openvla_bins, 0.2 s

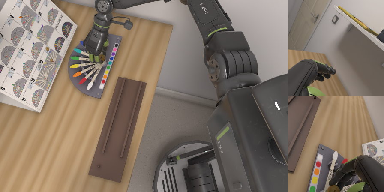R -167 -155 1111, 2 37 93, -53 79 -30, 19, tips 14 30 124, 23 64 125, 6 63 125, -9 40 61, -21 40 55. L -160 327 542, -80 -32 51, 51 -81 29, 96, tips 15 12 123, 21 -106 124, 4 -106 125, -13 -107 122, -28 -104 102. Base. Camera 1035, -1 -37 -93

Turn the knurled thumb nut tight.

128 128 128 130 153 188 11 128 128 128 128 128 128 128 128 128 128 128 127 128 128 127 128 128 128 128 128 128 255 128 128 128 128 128 128 128 128 128 128 128 128 128 128 128 128 128 128
